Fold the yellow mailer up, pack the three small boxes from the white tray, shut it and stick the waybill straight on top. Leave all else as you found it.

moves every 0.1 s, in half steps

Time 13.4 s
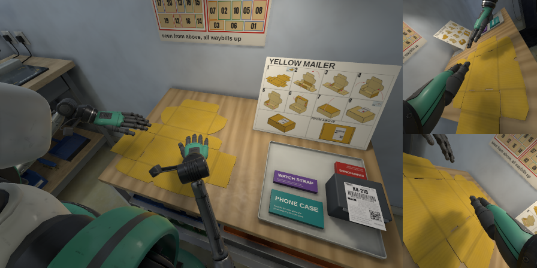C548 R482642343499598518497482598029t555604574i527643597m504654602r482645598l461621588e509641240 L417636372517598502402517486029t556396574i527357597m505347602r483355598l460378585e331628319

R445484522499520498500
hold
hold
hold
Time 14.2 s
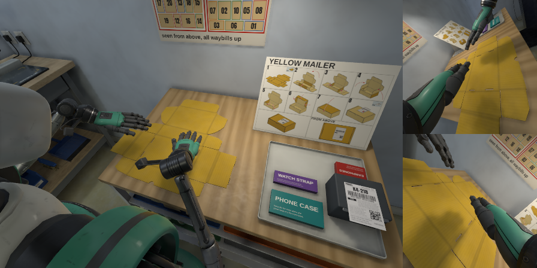C548 R478640345500598518503482598029t555604574i527643597m504654602r482645598l461621588e505644248 L418636372517598502403517486030t557397575i526357598m505348603r483355598l460378585e331629319

Lt521547530i492518517m499569522r502547523l502520515
Lt501575544i490532523m501600490r505590505l511563514
Lt459590540i493525516m502581459r507590465l517579485
Lt442574522i497520510m504541452r506556449l514559461
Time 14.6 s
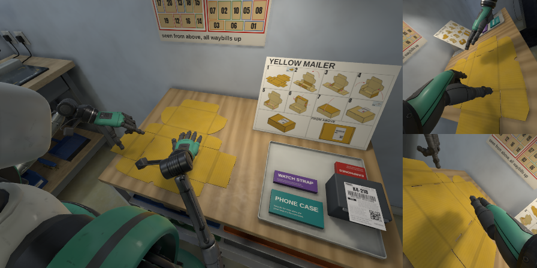C548 R478640345500598518503482598029t555604574i527643597m504654602r482645598l461621588e505644248 L418636372517598502403517486047t551481624i516388621m506452590r489454591l470453589e331629319

Lt458542506i499509504l510523464
Lt480520497m500502491l505503485
Lt494508498r500500494l502500494
Ri499500500 Lt493504498m500500499l501499496
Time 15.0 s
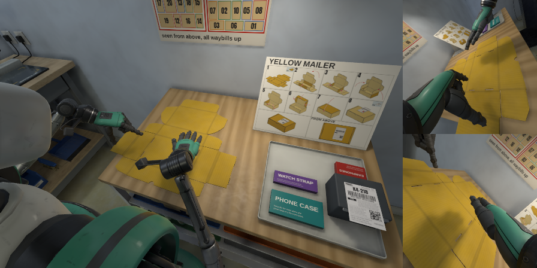C548 R478640345500598518503482598029t555604574i527643597m504654602r482645598l461621588e505644248 L418636372517598502403517486072t519512623i515394624m506456575r490460567l479461562e331629319

Rt509494504i498496505m500496504r500499500 Lt495501499
Rt523470519i494486515m499458523r501479516l500497503
Rt517440537i491472522m500410511r504431520l504464517
Rt485416546i491471520m502401474r507402488l514428503
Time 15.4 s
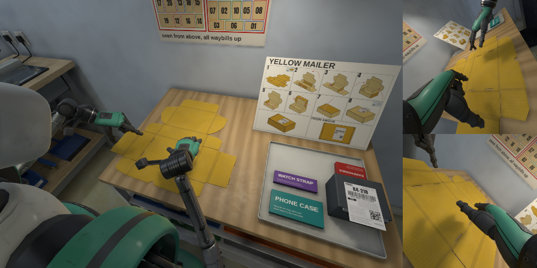C548 R478640345500598518503482598024t577565600i519623616m504586624r485599620l464600603e505644248 L418636372517598502403517486072t515512623i515394624m506457574r490460566l478461560e331629319

Rt446412533i494476513m502435451r506421452l517425471
Rt446443516m502477461r504464449l508455458
Rt466466500r501494473l506489468
Rt487486497m500499495l504500490
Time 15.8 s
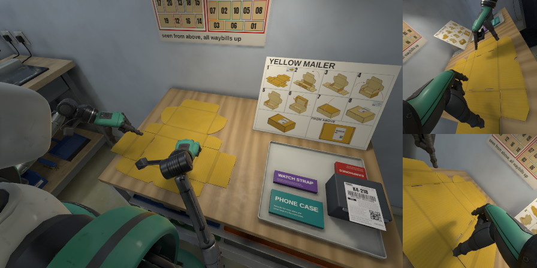C548 R478640345500598518503482598067t521492624i515605624m506543576r490540567l478539563e505644248 L418636372517598502403517486072t515512623i515394624m506457574r490460566l478461560e331629319

Rt493493498l502500495
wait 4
Rt499500500
hold
hold
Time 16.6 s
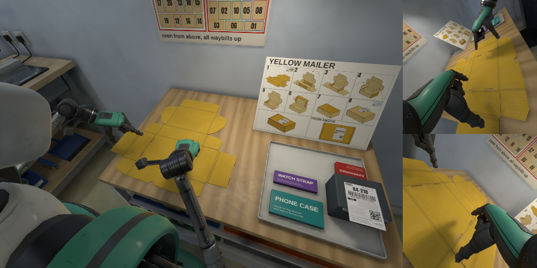C548 R478640345500598518503482598071t515487623i515604624m506543574r490540566l479539560e505644248 L418636372517598502403517486072t515512623i515394624m506457574r490460566l478461560e331629319

hold
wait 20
R467502500499514498500t500503501i500497501 L543504501500510504500t500490502i500503501
R434504496499526498500t500509501i500491501 L588508502499520510500t500485502i500508502
R421506486500532500500t500512501i500488501 L604510504500524512500t500485499i500511501
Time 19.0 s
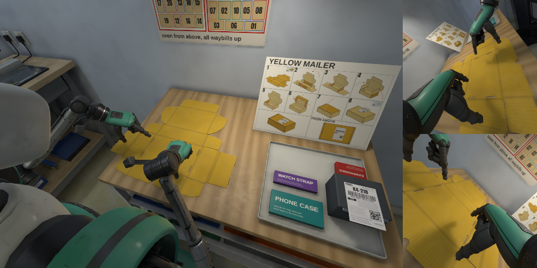C548 R469641345503598517515483597062t515493624i515598626m506543574r490540566l479539560e500646251 L429638372513599500401513495058t515501624i515400625m506457574r490460566l478461560e337629326

R426508473500532500500t500511500i500488498 L599510504500522512500t500493499i500512500e591504563
R437508459502534499500t500509498i499489491 L593512501502524511500t500497499i500509497
R450512451502534499500t500510493i500488484 L584512499502524511500t500499498
R463514452500532500500t501513484i501490485 L575514500502524511500t500492499i500506501m500500499l500500499
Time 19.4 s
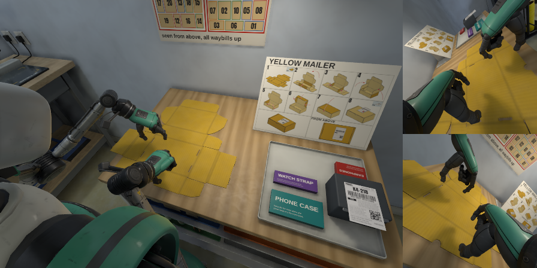C548 R457643336507598517538481591039t515507620i515580613m506543574r490540566l479539560e489649251 L447641372504600499401504512046t515495622i515412623m506457574r490460566l478461560e356628338

R473516460500532500500t501511485i501497493 L564520500502522511500t500499498i500500499m499500500
R482518476499532498500t500504492i501499497 L539544502501514506500t501501500m500500501
R487520487499530498500t499501499i500499499 L513564502t500503500m500500501
R492522495500518500500t500506500i501493497m500500498r500501498l500501498 L500556500500500500500t498501500
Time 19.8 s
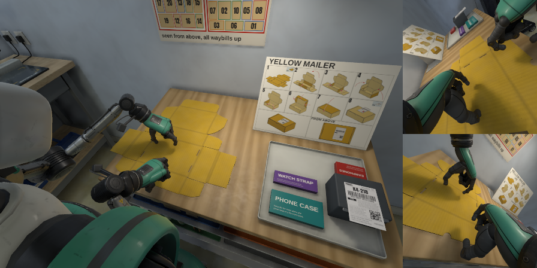C548 R454647332511598515557481580030t516515609i516577608m506543574r490540566l479539560e481650248 L454651373500600500402500521046t516495622i515412622m506457575r490460566l478461559e364628340

R496528498500506500500t500502499i500499500m501500500r500500499l500501500 L497532499
R502534499t501508497i501494498m500500498r500501498l500501498 L500518500
R502534499t500498498i499503500m500500501r500500501l500500501 L500514500
R500522500 L500508500
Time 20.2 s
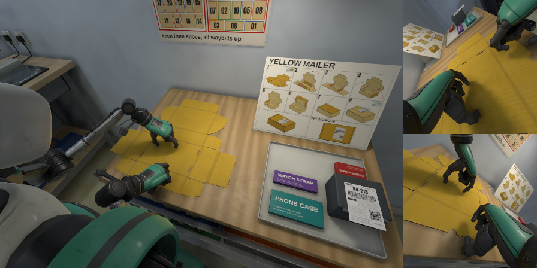C548 R454654331511598515557481580024t516520607i516574607m506543573r490540565l478540559e482649245 L454654373500600500402500520046t514495622i515412622m506457575r490460566l478461559e363629339

R500508500
hold
R501500502
L500508500i499500501
L500512500t499500500
L498518501
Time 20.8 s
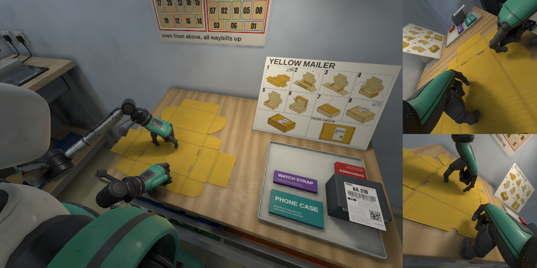C548 R454654331511598515557481580028t516517607i516577607m506543574r490540566l478539560e483649244 L454654373501600500402501520046t513495622i515413623m506457575r490460566l478461559e363629338

L498524501t499500499i499499500
L498528501
L498530501t499499499
Lt500497499i500498500
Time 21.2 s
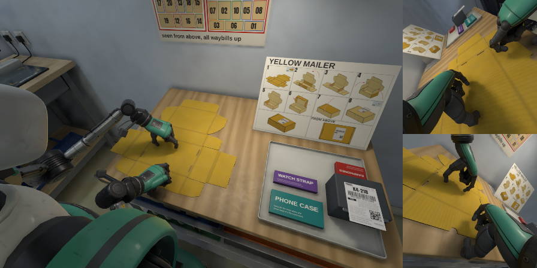C548 R453654331511598515557481580028t516517607i516577607m506543574r490540566l478539560e483649244 L454654372502600501402502520046t513496620i515413622m506457575r490460566l478461559e363630338

Lt499495500i500498501
Lt499494500
Lt499493499
R502504503 L501532502t499493499
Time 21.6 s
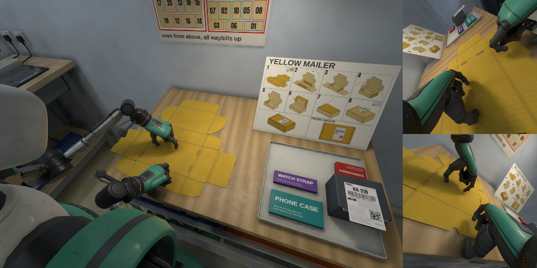C548 R453654331511598515557481580028t516517607i516577607m506543574r490540566l478539560e483649244 L454654372502600501402502520042t512491620i515412622m506457575r490460566l478461559e363630338

R502508503 L501534502t499494499
R502510503 Lt500496500
R502510503 Lt499496500
R502512503
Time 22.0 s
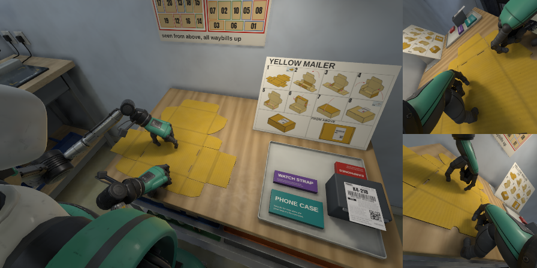C548 R453656331511598515557481580028t516517607i516577607m506543574r490540566l478539560e483649244 L454654373502600501402502520040t512489620i515412622m506457575r490460566l478461559e363630338

R502512503 Lt500498500
R502502503
Lt500499499
hold
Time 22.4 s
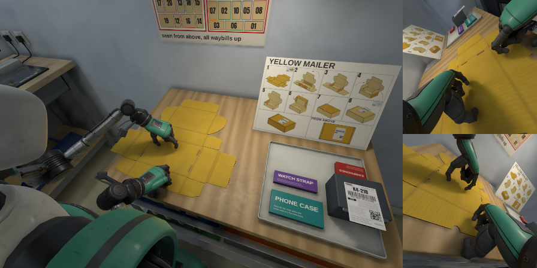C548 R453656331511598515557481580028t516517607i516577607m506543574r490540566l478539560e483649243 L454654373502600501402502521040t512489620i515412622m506457575r490460566l478461559e363630338

R503502505 Lt499500500
hold
Li500498501
hold
R504502507t500499500
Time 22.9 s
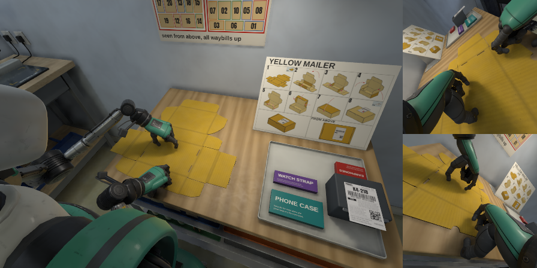C548 R453656331511598515557481580028t516517607i516577607m506543574r490540566l478539560e483649243 L454654372502600501402502520041t512490620i515412622m506457575r490460566l478461559e363630338

R506504510
R506504513
R506504513 L498536501i500497501
R506504513t501500500
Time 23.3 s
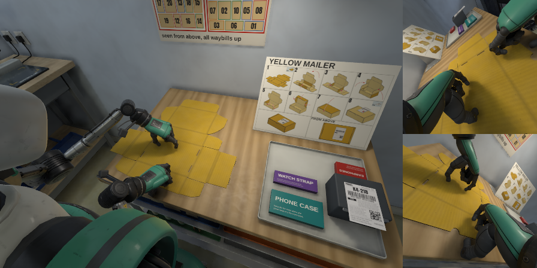C548 R454656332511598515557481580029t516516607i516577607m506543574r490540566l478539560e483649244 L454654372502600501402502520040t512490620i515412622m506457575r490460566l478461559e363630338

R507504515
R507504515500502500500 Lt500501500
R507504515 Li500497501
R507504515
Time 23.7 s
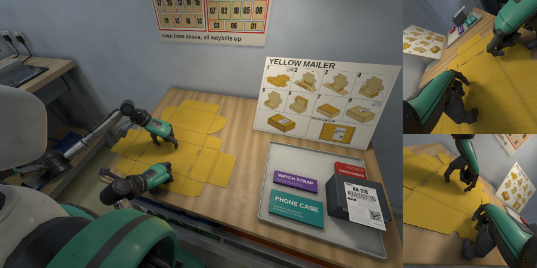C548 R454656334511598515558482580030t515515607i516577607m506543574r490540566l478539560e482649245 L454654372503600501402503520041t512490620i515412622m506457575r490460566l478461559e363630338

R502504503500500500500
Rt502503499 Lt500500501i500496501
hold
Li500496501
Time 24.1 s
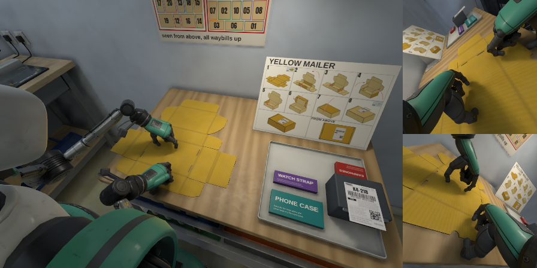C548 R454656333511598515557482580029t516516607i516577607m506543574r490540566l478539560e482649245 L454654372503600501402502520040t512489620i515412623m506457575r490460566l478461559e363630338

hold
Lt500501500
R503504508
R506504513t501502499 Li501496501
R508504516502500499500 Lt500501500
R508502516505500497500 Li501495500
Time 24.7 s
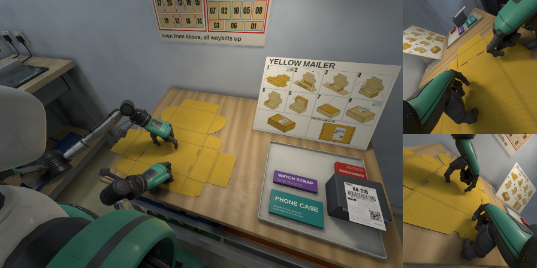C548 R454656334511598516557481580030t515515607i516577607m506543574r490540566l478539560e482649245 L454654372503600501402503520041t511490620i515411623m506457575r490460566l478461559e363630338

R507500515507502493500t502503499
R505494511514502489500
R505488511520502487500 L500538500i501497501
R505480511520500487500t503504498 Lt500501501
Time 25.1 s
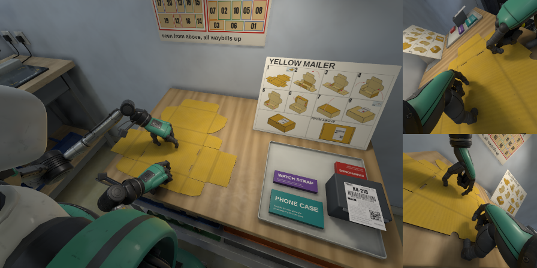C548 R455654334519595525555469577030t515515608i516577607m506543574r490540566l478539560e485649244 L454654373503600501402503520041t511489619i514411622m506457575r490460566l478461559e363630338

R503476512520500487500
R504472514517502489500 Li502498501
R506470517514502492500t504505497
R509468525507502496500 Li503498501
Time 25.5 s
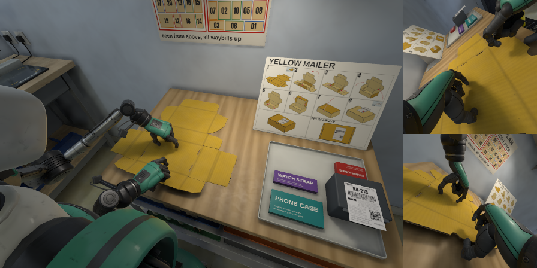C548 R455648335525590535552457574029t515516607i516577607m506543574r490540566l478539560e486649245 L454654373503600501402503520041t511489620i514411622m506457575r490460566l478461559e363630338

R513468532498502501500
R516470542491502508500e478504544
R518474548484502512500
R521482553481502514500t504501499 Li503499501
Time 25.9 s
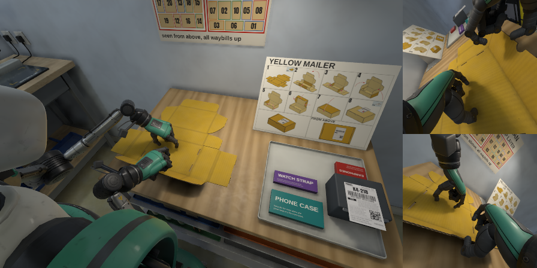C548 R457641341520594527555466577025t518520605i516577607m506543574r490540566l478539560e482650252 L454654373503600501402503520041t511489620i514411622m506457575r490460566l478461559e363630338

R523492556481500512500t502501500i500498500 Lt501502500
R526500550486490508500t498502501i500496500m500500499r500500499l501500499 Li503499501
R529508543495480503500t498500501i500498500m501500500r500500501l501500500
R529510539511478495500i500499500m501500500r500500501e559496492
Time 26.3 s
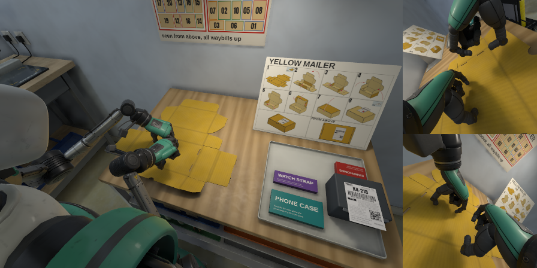C548 R463642351514597522549474583022t517521606i516574607m507543574r490540566l479539559e480649260 L454654373503600501402503520041t512490619i515411622m506457575r490460566l478461559e363630338

R528508537524480490500t500506499i501493498m500500498r500500498l500500499e590490486 L496536498t499501501
R528512534528480488500t500501500i500498500m499500500r500500499l500499500e590486477 Li502500501
R525518529522482491500t500503500i500497501e567488472
R522520524513488494500t500507499i501494499m500500499r500500499l500500499e541490479
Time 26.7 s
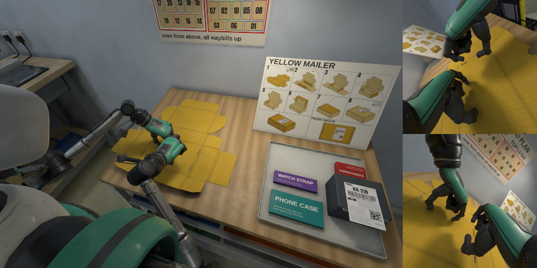C548 R468644357517590540535457583018t517524606i517571607m506543574r490540565l479539559e496647256 L454654373503600501402503520041t511490619i515411622m506457575r490460566l478461559e363630338

R518520522504494500500t500500501i500499501m500500501r500500501l500500501 Lt500500501i503500502
R513518518t501504499i501495498m501500500r500501500l500501500
R510516513500498500500t500497501i499503501m500500502r500500501l500500501
R507508507m500500501 Lt500502500i503501501
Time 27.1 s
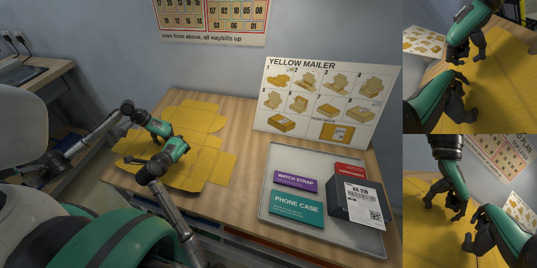C548 R470647360517590541533456584014t517527606i517568607m506543574r490540566l478539559e499646254 L454654373503600501402503520040t512489620i515411623m506457575r490460566l478461559e363630338

R505504504 Lt499502501
hold
R502504503t500499500 Lt499502501
Li502501501
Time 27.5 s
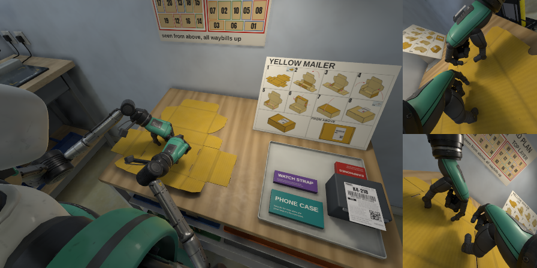C548 R470647360517590541533456583017t517525606i517570607m506543574r490540566l478539560e500646254 L454654373503600501402503520041t512489620i515411623m506457575r490460566l478461559e363630338

hold
Li502501501
Lt499503501
Li502502501
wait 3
R503504505 Li503501501
hold
hold
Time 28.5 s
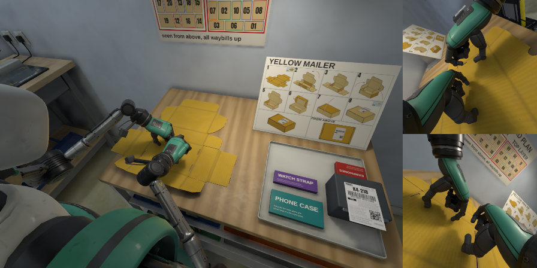C548 R471647360517590541533456583017t517524606i517570607m506543574r490540566l478539560e500646254 L454654373503600501402502520041t511490620i515412622m506457575r490460566l478461559e363630338

hold
Lt499503501
hold
hold
Lt499504500
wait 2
Lt500503501i503501501
hold
Lt500502501
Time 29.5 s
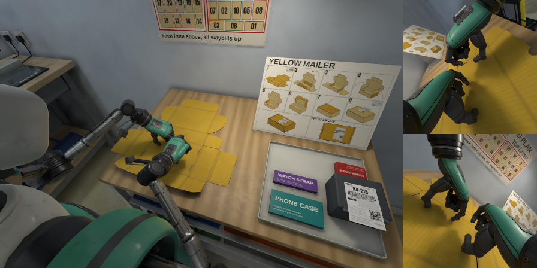C548 R471647360517590541533456583017t517524606i517570607m506543574r490540566l478539560e500646254 L454654373503600501402503520041t512490620i515412622m506457575r490460566l478461559e363630338

Lt499502501
Lt499501501
hold
R500504504
R501504506 Lt499502501
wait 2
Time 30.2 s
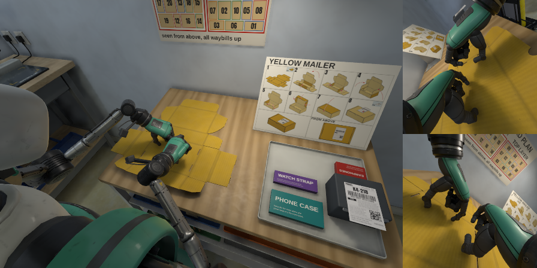C548 R471648361517590541533456583017t517524606i517570607m506543574r490540566l478539560e500646254 L454654373502600501402502519041t511490620i515411622m506457575r490460566l478461559e363630338

R502498503
R502478503 Lt499503500
R498458501498502501500t500497500i500503500
R490456487492510505500t499492500i499508500
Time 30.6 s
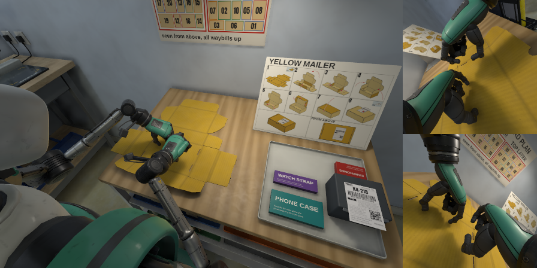C548 R471643360517590541533456583018t517524606i517570607m506543574r490540566l478539560e499646256 L454654373503600501402503519041t511490620i515412622m506457575r490460566l478461559e363630338

R478468469483516511500i499507500 Lt499502501
R463478445477520512500e445510525 Lt499501501
R453482425476522510500
R451486417476522510500
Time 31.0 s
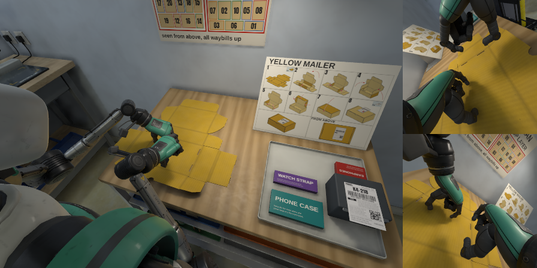C548 R464637349514595526547470583028t516517607i516577607m506543574r490540566l478539560e488648261 L454654373503600501402503519041t511490620i515411622m506457575r490460566l478461559e363630338

R455498420479520511500
R466534430485514507500
R477570444492506503500e514504435
R489578467e529502440 Li502503502
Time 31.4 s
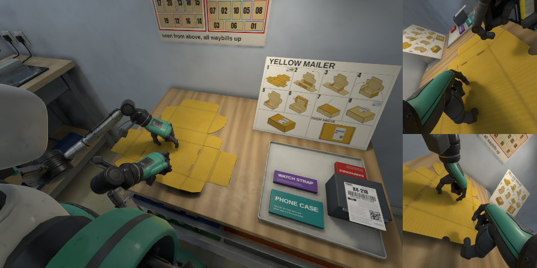C548 R456643333511598516557481580028t516517607i516577607m506543574r490540566l478539560e483649254 L454654373503600501402502519041t511490620i515411622m506457575r490460566l478461559e363630338

R496564490e523498457
R499548503e511498472
R502534503e500498474
R502520503e495500480 Li503502501
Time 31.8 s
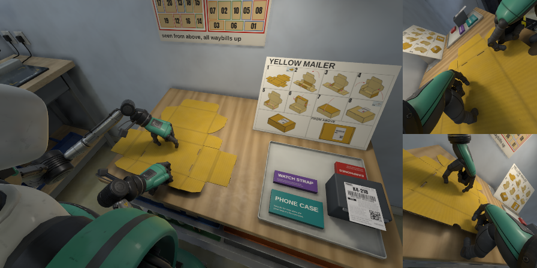C548 R455654332511598515557481580028t516517607i516577607m506543574r490540566l478539560e486649246 L454654373503600501402503520041t511490620i515412623m506457575r490460566l478461559e363630338

R502508503e495500492
hold
hold
hold
Li503502500
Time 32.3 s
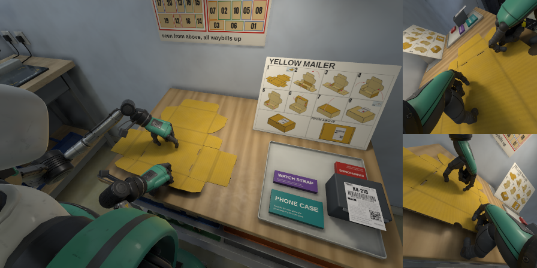C548 R455654332511598515557481580028t516517607i516577607m506543574r490540566l478539560e485649245 L454654373503600501402503520041t511490620i515412623m506457575r490460566l478461559e363630338

R504504514
R508508535
R508498540503500498500 Lt500501501
R504476521510500494500
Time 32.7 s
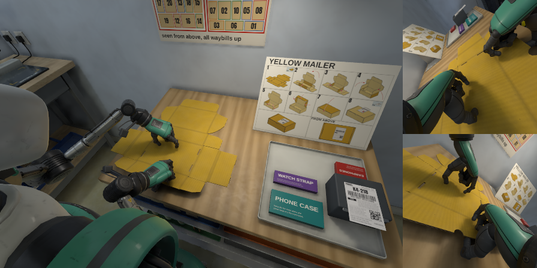C548 R456655336511598516557480580028t516517607i516577607m506543574r490540566l478539560e485649248 L454654373502600501402502519041t512490620i515411622m506457575r490460566l478461559e363630338

R503462508510500494500 L496536498
R504462510 Li502503502
R507468519502500499500
R508472524 Li502503502
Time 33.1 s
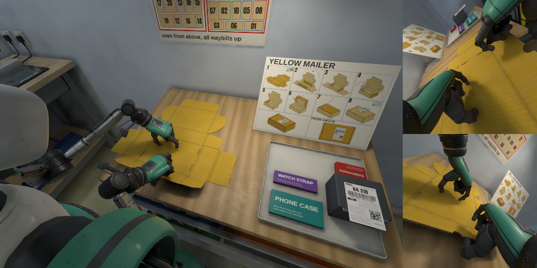C548 R457647339515597521556474579029t516516607i516577607m506543574r490540566l478539560e484649252 L454654373502600501402502520041t512490620i515412622m506457575r490460566l478461559e363630338

R510476527 Lt499502500
R511478529 Li502503501
R513482532e497498533
R512488535e498496532
